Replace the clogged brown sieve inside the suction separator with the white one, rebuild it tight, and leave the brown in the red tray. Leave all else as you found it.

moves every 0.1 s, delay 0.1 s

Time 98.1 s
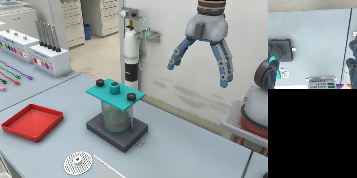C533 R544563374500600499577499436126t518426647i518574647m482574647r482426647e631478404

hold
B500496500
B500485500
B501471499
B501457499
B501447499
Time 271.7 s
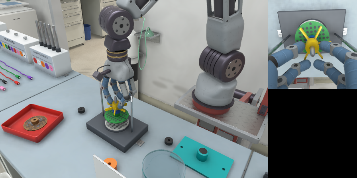C533 R489597390500600500422500563026t519479647i518521647m482510644r482488644e560482423

Ri500504500m500512502r500489502
Rm500508502
Rr500496501
hold
hold
R500493500t500497500i500503500m500505500r500496500
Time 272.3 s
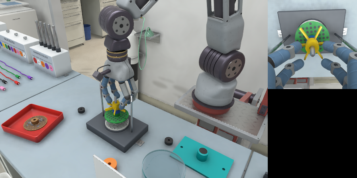C533 R489597390500600500422500563035t519474647i518526647m482524646r482476646e560482423

R500483500t500493500i500507500m500508500r500492500
R500470500t500492500i500508500m500509500r500491500
R500461498m500506500r500494500
R499459491
R498465481
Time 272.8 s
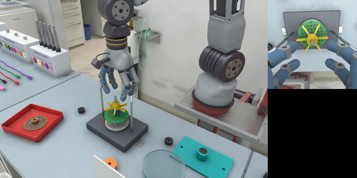C533 R489586390500600500422500563050t519467647i518533647m482533646r482467646e565481425

R497481466
R497497453
R496512447
R496519447
R497530451
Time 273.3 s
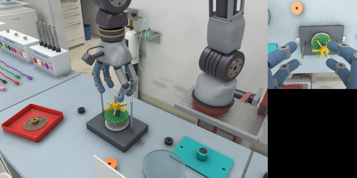C533 R488578371500600500422500563052t519466647i518534647m482534646r482466646e561482419

R498539459
R498548470
R498553480
R500553490
R500550496
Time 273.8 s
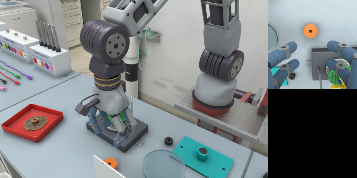C533 R486599352500600500422500563052t519466647i518534647m482534646r482466646e548490404

R501537500
R500524500
R500510500
R500504500
hold
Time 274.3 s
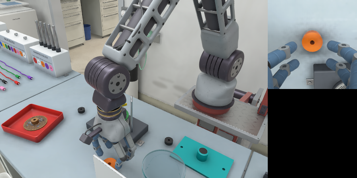C533 R486617350500600500422500563052t519466647i518534647m482534646r482466646e542495398

hold
R500506500
R500512500t500502500i500498500m500498500r500501500
R500515500t500505500i500495500m500495500r500505500
R500513500t500508500i500491500m500492500r500508500
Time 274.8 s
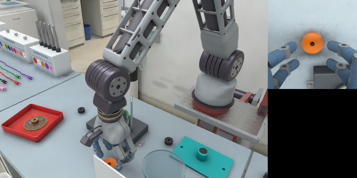C533 R486619350500600500422500563052t519466647i518534647m482534646r482466646e541496397

R500508500t500510500i500490500m500490500r500510500
Rt500504499i500494499m500494499r500506499
Rt500509498i500486496m500488497r500512497
Rt500514495i500478492m500482493r500518493
Rt500516495i500477492m500482494r500518494
